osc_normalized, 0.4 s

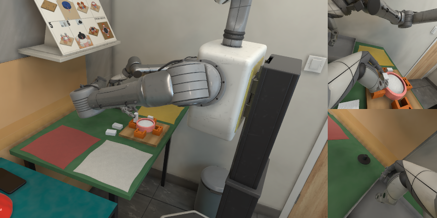R 745 -248 87, 0 1 -100, 91 41 0, 40, tips 14 23 134, 26 79 135, 6 79 135, -11 43 72. L 505 -120 91, -81 -14 -57, -16 99 -2, 8, tips 16 -34 134, 17 -68 135, 7 -49 68, -11 -46 60. Base. Camera -118 771 696, 40 -79 -46, -86 -50 10

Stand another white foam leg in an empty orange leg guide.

[0.000, 0.000, 0.000, 0.000, 0.000, 0.000, 0.23, 0.000, 0.000, 0.000, 0.000, 0.000, 0.000, 0.000, 0.000, 0.000, 0.000, 0.000, 0.000, 0.005, 0.002, -0.055, 0.000, 0.000, 0.000, 1.00, -0.003, 0.000, 0.000, 0.000, 0.000, 0.000, 0.000, 0.000, 0.000, 0.000, 0.000, 0.000, 0.000, 0.000, 0.000]
